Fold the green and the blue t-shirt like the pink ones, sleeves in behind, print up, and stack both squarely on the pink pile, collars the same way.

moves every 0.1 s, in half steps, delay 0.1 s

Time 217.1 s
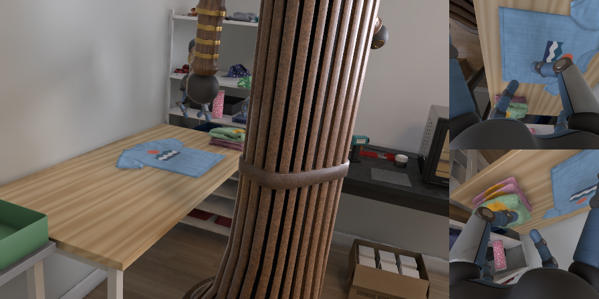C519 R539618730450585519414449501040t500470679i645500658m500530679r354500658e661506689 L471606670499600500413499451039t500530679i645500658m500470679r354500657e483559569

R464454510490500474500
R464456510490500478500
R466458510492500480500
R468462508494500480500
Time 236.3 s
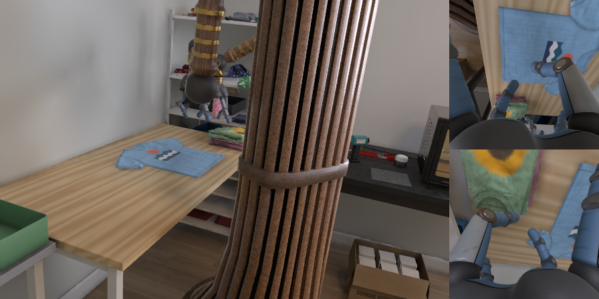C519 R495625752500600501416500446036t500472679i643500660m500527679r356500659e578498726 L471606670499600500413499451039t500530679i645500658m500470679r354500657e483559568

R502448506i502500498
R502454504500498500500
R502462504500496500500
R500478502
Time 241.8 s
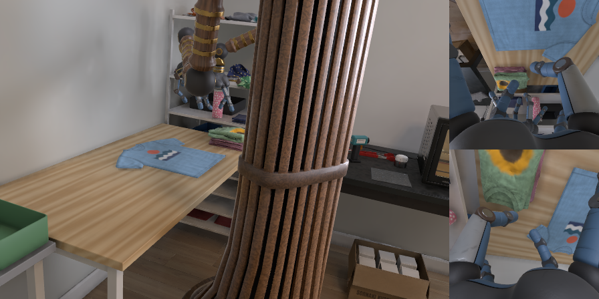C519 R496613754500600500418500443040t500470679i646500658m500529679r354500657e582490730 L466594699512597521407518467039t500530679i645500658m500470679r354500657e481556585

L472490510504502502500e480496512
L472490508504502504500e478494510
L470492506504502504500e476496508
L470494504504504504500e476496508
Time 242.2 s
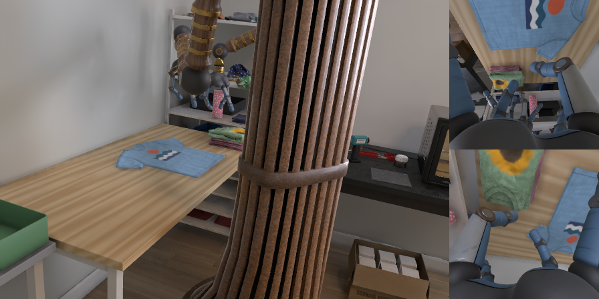C519 R496613755500600500418500443040t500470679i646500658m500529679r354500657e582490730 L460593702510597524406517469039t500530679i645500658m500470679r354500657e477556587

L468496502e476496508
L466496500502502502500e474494506
L466496498502502504500e472494504
L466498498502502504500e472494502
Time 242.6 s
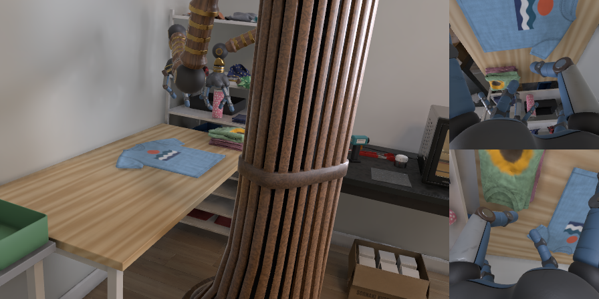C519 R496613754500600500418500443040t500470679i646500658m500529679r354500657e582490730 L453592703508596525405515472039t500530679i645500658m500470679r354500657e472555587

L466500496502502504500e472496502
L464500494502502504500e472496500
L464502492500502504500e472494500
L464504488500502504500e470494498
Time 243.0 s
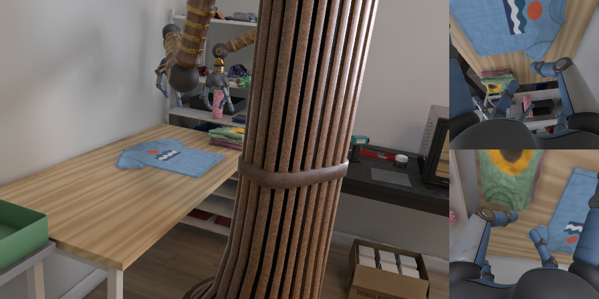C519 R496613754500600500418500443040t500470679i646500658m500529679r354500657e582490730 L445592702505596526404512474039t500530679i645500658m500470679r354500657e467554586

L466506486500502504500e470494494
L464506484498502504500e472494494
L464506484498502504500e472494494
L466508482498502504500e470496492
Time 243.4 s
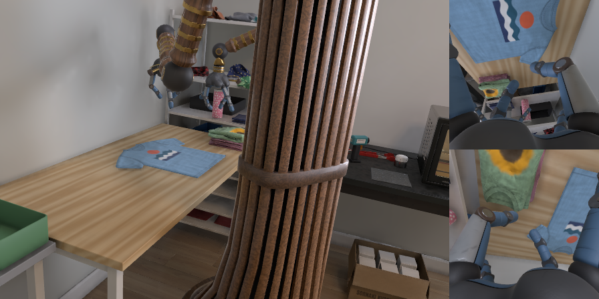C519 R496613754500600500418500443040t500470679i646500658m500529679r354500657e582490730 L437594699503597525404509475039t500530679i645500658m500470679r354500657e462554584

L466510480498502504500e470496490
L466512478498502504500e472494488
L466512476498502504500e472494488
L468512474e472494488
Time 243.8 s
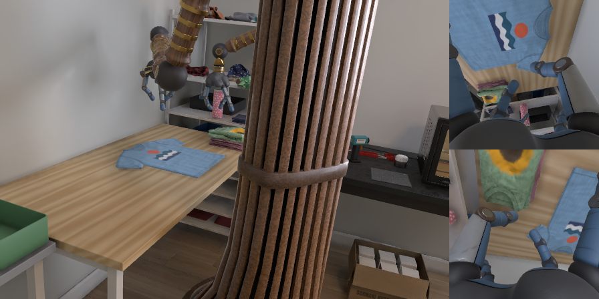C519 R496613754500600500418500443040t500470679i646500658m500529679r354500657e582490730 L430597695500597523403506476039t500530679i645500658m500470679r354500657e457553581

L470514472496500502500e474494486
L470516470496502502500e474492486
L472518470496502502500e474494484
L472518468496500502500e474494484
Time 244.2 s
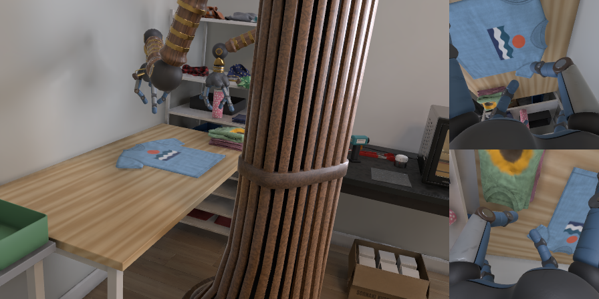C519 R496613754500600500418500443040t500470679i646500658m500529679r354500657e582490730 L424600690499598521403504477039t500530679i645500658m500470679r354500657e453553577

L474518468494500502500e476494484
R500498498 L474518466494502502500e476494484
L478518466496502502500e478494482
L478518464496500502500e478494480
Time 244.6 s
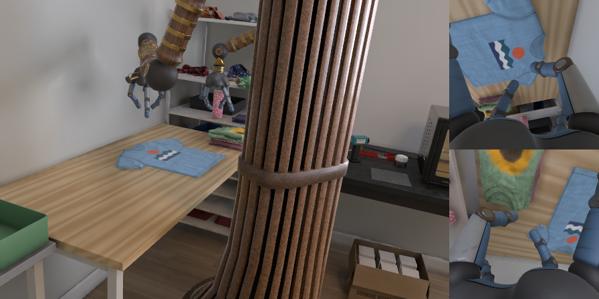C519 R495614754500600500418500443040t500470679i646500658m500529679r354500657e582490730 L417605683497598518402501478039t500530679i645500658m500470679r354500657e450552572

L480520464494500502500e480494482
L482520464e480494482
L484520464496502500500e480494482
L484520462494502500500e482494484
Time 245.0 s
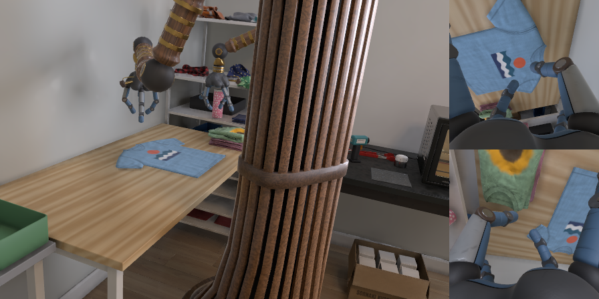C519 R495613754500600500418500443040t500470679i646500658m500529679r354500657e582490730 L412609675496599515402499478039t500530679i645500658m500470679r354500657e448552566

L486520462494500500500e484494484
L488518464494500500500e484494484
L490518464e486494484
L490520464496500498500e488494484
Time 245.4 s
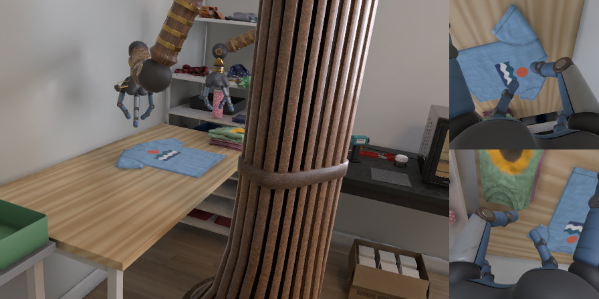C519 R495613754500600500418500443040t500470679i646500658m500529679r354500657e582490730 L409614667496599511402498479039t500530679i645500658m500470679r354500657e446551561

L490518464494500498500e488494486
L492518464e488496486
L494516466496500500500e490496484
L496516468496500498500e490496488
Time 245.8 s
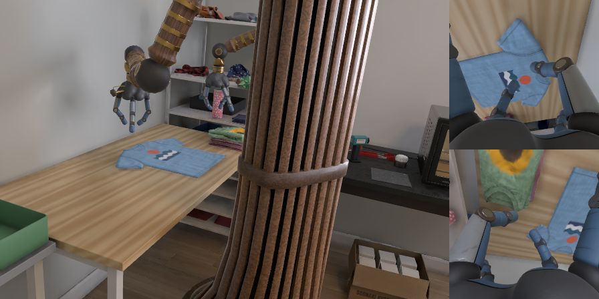C519 R495614754500600500418500443040t500470679i646500658m500529679r354500657e582490730 L407619660497600508402499479039t500530679i645500658m500470679r354500657e445551556

L498516470496500498500e492496490
L498514470496500500500e492496490
L498514470496500500500
L498514472496500498500
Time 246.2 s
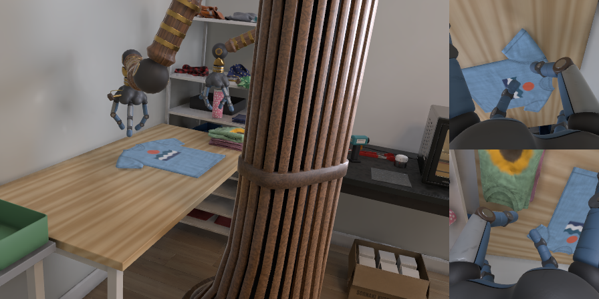C519 R495613754500600500418500443040t500470679i646500658m500529679r354500657e582490730 L406622653497600505402499479039t500530679i645500658m500470679r354500657e445551552

L500512474496500498500
L500510476
L500510478498500498500e492496492
L500510478496500498500
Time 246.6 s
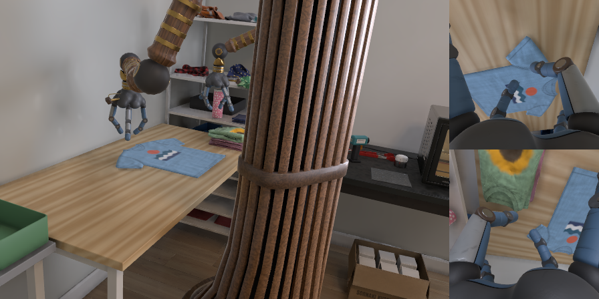C519 R495613754500600500418500443040t500470679i646500658m500529679r354500657e582490730 L406625648499600503402499479039t500530679i645500658m500470679r354500657e446551549

L500508480
L504508482
L502506484498500500500
L502504486
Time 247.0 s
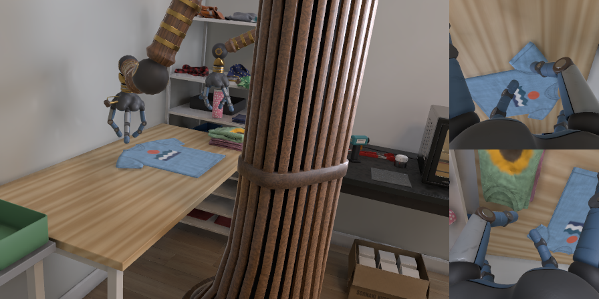C519 R495613754500600500418500443040t500470679i646500658m500529679r354500657e582490730 L406627644499600501402500479039t500530679i645500658m500470679r354500657e446550546

L502504488
L502502492
L502500494498500498500
L502500494
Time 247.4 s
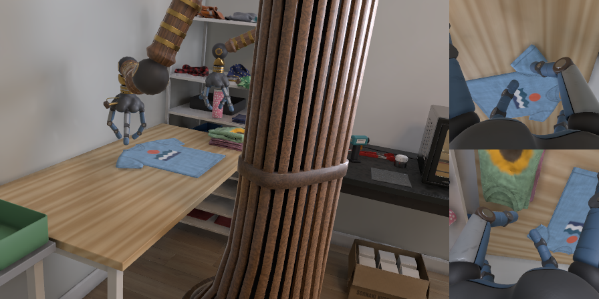C519 R495613754500600500418500443040t500470679i646500658m500529679r354500657e582490730 L406628642500600500402500479039t500530679i645500658m500470679r354500657e446550545

L502500496500500500500
hold
hold
hold
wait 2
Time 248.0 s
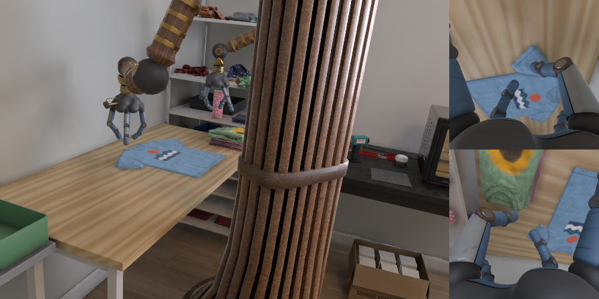C519 R495613754500600500418500443040t500470679i646500658m500529679r354500657e582490730 L406629642500600500402500479039t500530679i645500658m500470679r354500657e446550545

hold
R498498476500494500500t500499500m500501500
R497496454500488500500 L504498498
R495496442500484500500e496494502
R495496438500484500500m500501500e494494502 L502498498
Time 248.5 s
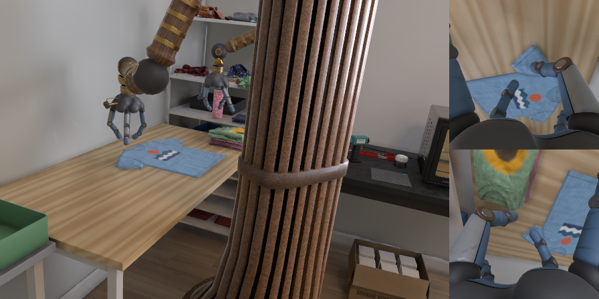C519 R495613748500600500421500438041t500469679i646500658m500530679r354500657e583490730 L407629642500600500402500479039t500530679i645500658m500470679r354500657e446550545

R493498432500482500500e494498500
R493498428500480500500e490498500
R493498424500480500500
R491498422498480500500
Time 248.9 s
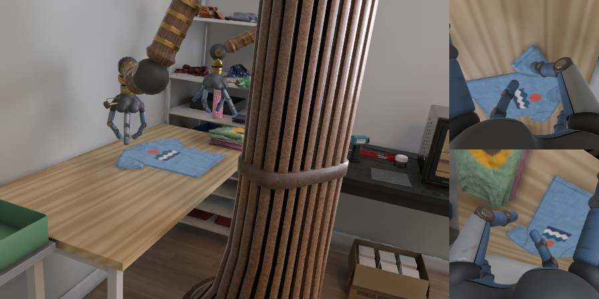C519 R493613733500600501431501428042t500469679i646500658m500531679r354500657e582488730 L406628642500600500402500479039t500530679i645500658m500470679r354500657e446550545

R491500418498478500500
R491502416500476500500
R491504414500476500500e470504496
R489504412498476500500
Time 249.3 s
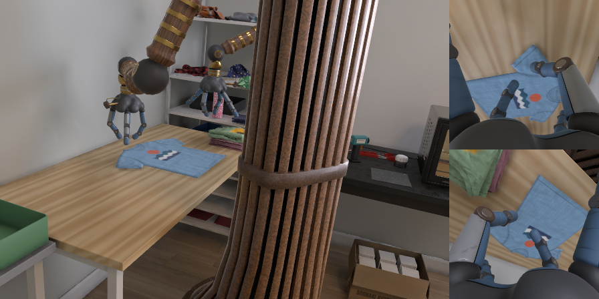C519 R490613715500600501445501417042t500469679i646500658m500531679r354500657e579489730 L406628642500600500402500479039t500530679i645500658m500470679r354500657e446550545

R489508410498476500500
R489510408500476500500
R489512408500474500500
R491514410500474500500e452516483
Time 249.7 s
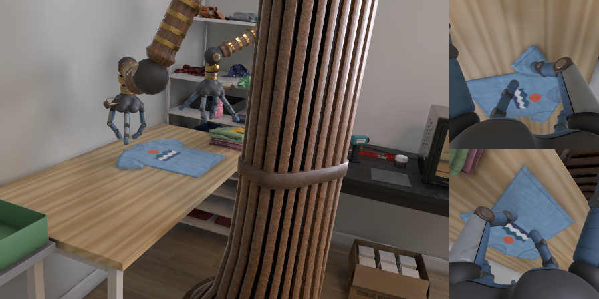C519 R487616695500600500461500408042t500469679i646500658m500531679r354500657e572491728 L406629642500600500402500479039t500530679i645500658m500470679r354500657e446550545

R491518410500476500500e452516481
R489518412498476500500e452522477
R491520412498476500500e452524475
R491520416500478500500e450524473
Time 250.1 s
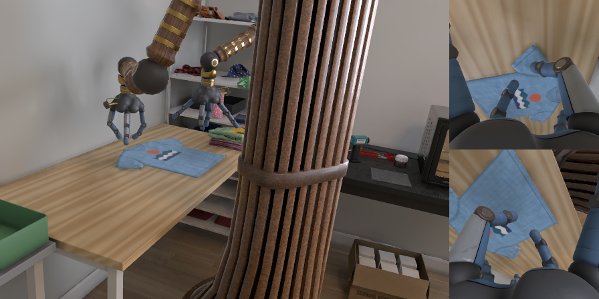C519 R485620675500600500480500402042t500469679i646500658m500531679r354500657e562496724 L406629642500600500402500479039t500530679i645500658m500470679r354500657e446550545

R491520416500478500500e450524469
R491520420500478502500e452524467
R491522424500480502500e454522467
R493522426498480500500
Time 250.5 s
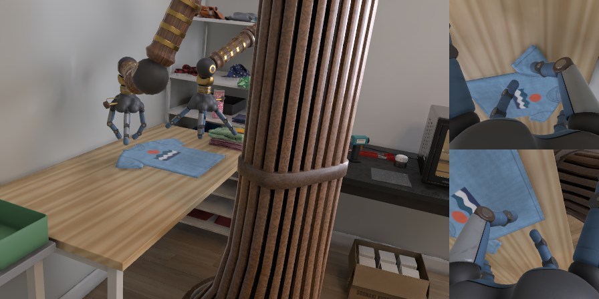C519 R482625657500600500497500400042t500469679i646500658m500531679r354500657e551501717 L406629642500600500402500479039t500530679i645500658m500470679r354500657e446550545

R493518432498480500500
R493518438500482502500
R495516442500486502500
R497514450500488500500
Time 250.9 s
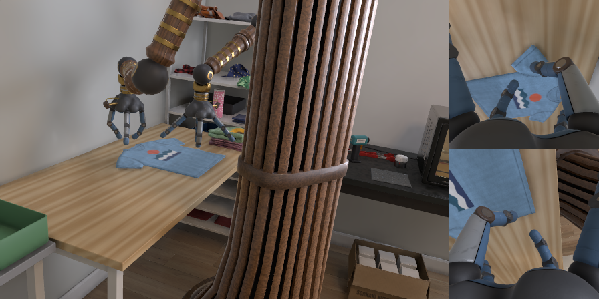C519 R480629642500600500511500401042t500469679i646500658m500531679r354500657e541506709 L406629642500600500402500479039t500530679i645500658m500470679r354500657e446550546

R498508470500492500500
hold
hold
hold
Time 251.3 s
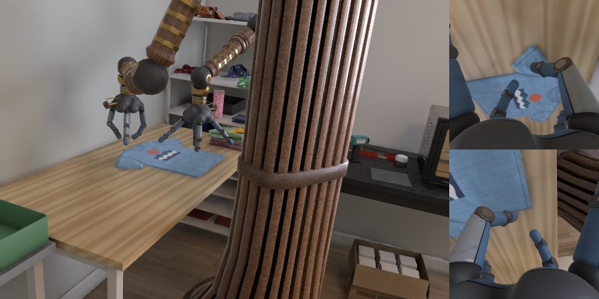C519 R479631637500600500516500401042t500469679i646500658m500531679r354500657e537508705 L406629642500600500402500479039t500530679i645500658m500470679r354500657e446550546

hold
hold
R504498500
hold
hold
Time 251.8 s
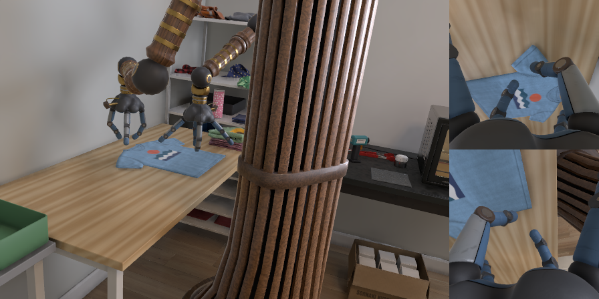C519 R479631637500600500516500401042t500469679i646500658m500531679r354500657e538508706 L406629642500600500402500479039t500530679i645500658m500470679r354500657e446550546

R502500500
hold
R502502500 L502502500t500501500m500499500
R502512500 L502514502
R502526502 L502528504
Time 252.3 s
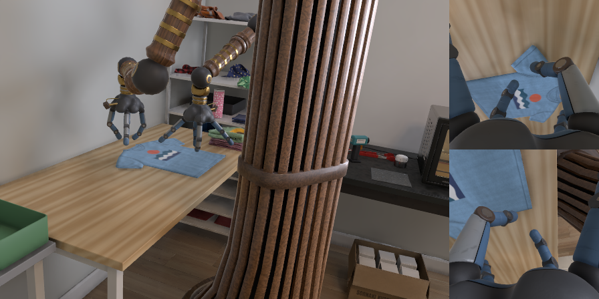C519 R479632638500600500516500401042t500469679i646500658m500531679r354500657e538508705 L406629642500600500402500479040t500530679i645500658m500470678r354500657e446550546

R502536504 L502538504
R502542504 L502544504
R502544504 L502546506
R502546504e496518482 L500548506
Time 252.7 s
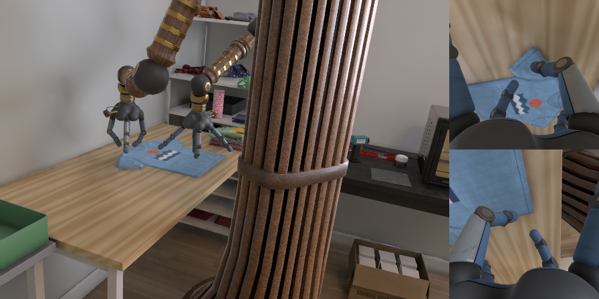C519 R479640638501600500516500401042t500469679i646500658m500531679r354500657e538512703 L406639643501600500402500479041t500531679i645500658m500470679r354500657e446551548

R502546504 L500550506
R500544504 L502548504
R502544502 L502546504
R504542502 L502542502
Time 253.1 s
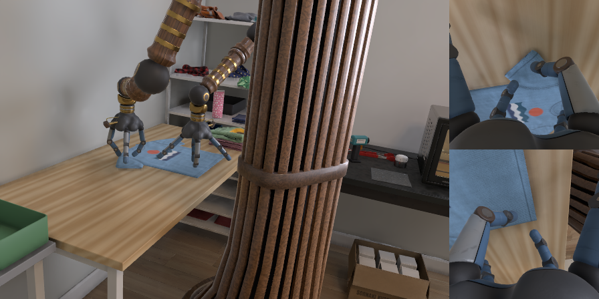C519 R479651639501600500516500401042t500469679i646500658m500531679r354500657e537516698 L406650645501600500402500479041t500531679i645500658m500470679r354500657e446551552

R502536502 L502538502
R502532500 L502534502
R502528500 L502528500
R504522500 L502522500
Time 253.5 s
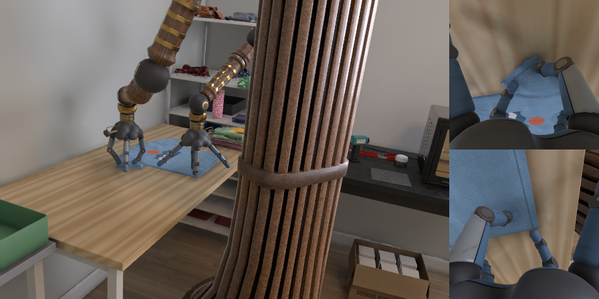C519 R479659640501600500516500401042t500469679i646500658m500531679r354500657e537521693 L405659646500600500402500480041t500531679i645500658m500470679r354500657e445551556

R502512500 L502512500
Rt500502500m500498500 Lt500498500m500502500
R502504502t500503499i499500501m500494498r501500501 L504504498t500496499i499500501m500506498r501500501
R502504504t500509496i494500505m500486494r505500504 Lt500490495i494500505m500515493r504500504
